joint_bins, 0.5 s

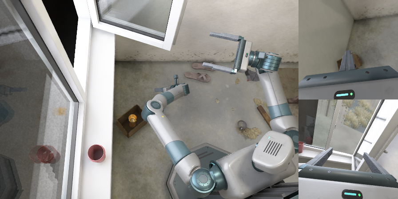R joints 84 19 -29 125 -121 78 23, 561 26 1175, 60 80 -7, 79 -57 24, 128. L joints 77 11 -115 79 -137 83 83, 725 129 465, 50 43 -75, 8 -89 -45, 0. Torso joints 427. Camera 147 537 2049, 31 -19 -93, -38 -92 7

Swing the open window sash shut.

128 128 128 128 128 128 128 255 157 97 125 104 153 134 53 0 128
